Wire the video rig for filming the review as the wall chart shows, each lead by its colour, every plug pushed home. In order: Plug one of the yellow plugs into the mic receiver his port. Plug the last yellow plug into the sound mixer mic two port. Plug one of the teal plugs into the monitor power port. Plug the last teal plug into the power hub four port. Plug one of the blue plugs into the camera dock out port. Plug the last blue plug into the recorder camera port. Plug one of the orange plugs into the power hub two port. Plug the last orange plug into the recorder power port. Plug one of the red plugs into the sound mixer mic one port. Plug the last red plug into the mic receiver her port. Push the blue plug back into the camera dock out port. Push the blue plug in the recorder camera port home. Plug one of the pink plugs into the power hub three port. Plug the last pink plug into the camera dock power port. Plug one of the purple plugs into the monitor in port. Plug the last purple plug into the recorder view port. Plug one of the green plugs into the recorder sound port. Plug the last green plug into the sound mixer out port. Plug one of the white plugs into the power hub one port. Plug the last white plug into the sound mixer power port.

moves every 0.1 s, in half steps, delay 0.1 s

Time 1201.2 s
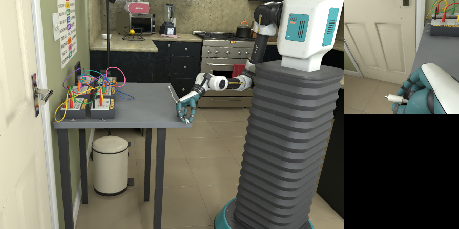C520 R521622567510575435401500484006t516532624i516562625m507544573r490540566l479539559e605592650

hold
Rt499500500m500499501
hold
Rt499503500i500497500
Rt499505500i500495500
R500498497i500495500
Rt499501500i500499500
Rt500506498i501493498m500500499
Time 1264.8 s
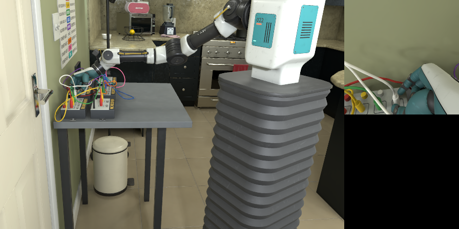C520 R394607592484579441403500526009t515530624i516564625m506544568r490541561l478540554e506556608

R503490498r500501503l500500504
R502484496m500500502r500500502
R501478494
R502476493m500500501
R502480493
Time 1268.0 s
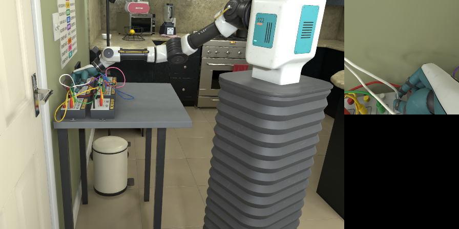C520 R394603591483579440403499526000t516539624i517554626m506545563r490541556l478541551e506555608

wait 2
R505512496
R505514496
R505516496
R506516498
R506516498
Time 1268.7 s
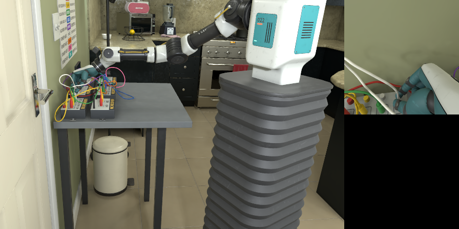C520 R394604591483578440403499526000t516539624i517554626m506545563r490543556l478541551e506555608

hold
hold
R505518496
R505522496
R505524494
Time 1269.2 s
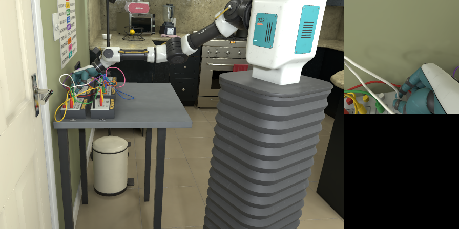C520 R394605592483579440403499526000t516539624i517554626m506545563r490543556l478541551e506555608

R505520496
hold
hold
R506514498
R503508498
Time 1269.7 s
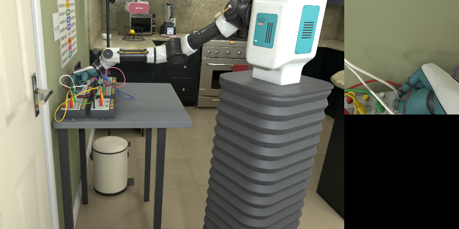C520 R394605591483578440403499526000t517539624i517554626m506545563r490543556l478541551e505556607

R503504498
R503498498
hold
hold
Ri503478490l500501500
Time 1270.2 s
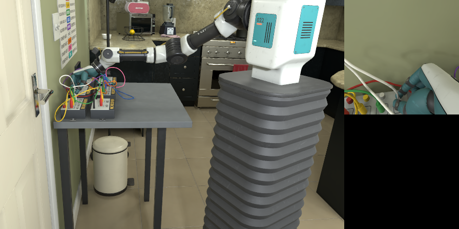C520 R394605591484579440403500526000t516539624i517554626m506545563r490543556l478541551e506556608

Rt501515494i502485493m500500502r500499502l500500501
Rt499501498i499500498m500497504r500498506l500499503
Rt499491500i498510500m500499509r500499506l501498507
Rt499489500i498512500m500500508r500499504l501498506
Rt499489501i498511501r500500502
Rt499495500i499504500m500500502r500500502l500500502
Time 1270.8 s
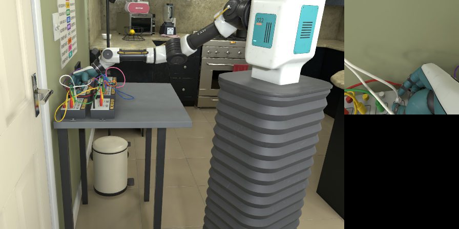C520 R394605591484579441403500526009t515530624i515564625m506543572r490541562l479539558e506556608

Rt500500501m500500501r500500502
Rt500501500i500499500m500500501r500500502l500500501
hold
R504492502t500501500r500499501
R506480508r500499501
R508464514r500499501
R510446517
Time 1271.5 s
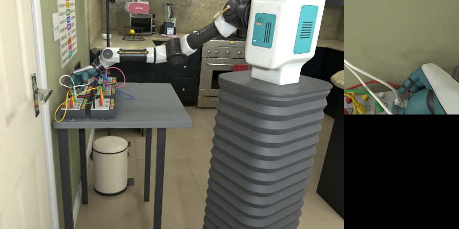C520 R394604592484579441403500526012t515528625i515566625m506544574r490540565l478539559e506555609

R510434517
R510422513
R509414508
R510406503
R509402498
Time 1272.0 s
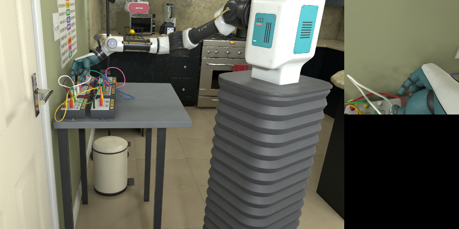C520 R395586596484579441403500526011t515528625i515566625m506544574r490540566l478539559e509544621

R508404497
R508416497
R508434497
R506450498
R504472499
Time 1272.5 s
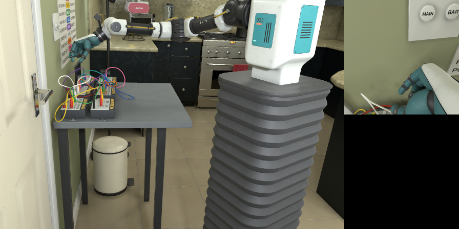C520 R396568596484579441403500526011t515528625i515566625m506544574r490540566l478539559e510533628

R504486499
hold
hold
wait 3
R505498496
hold
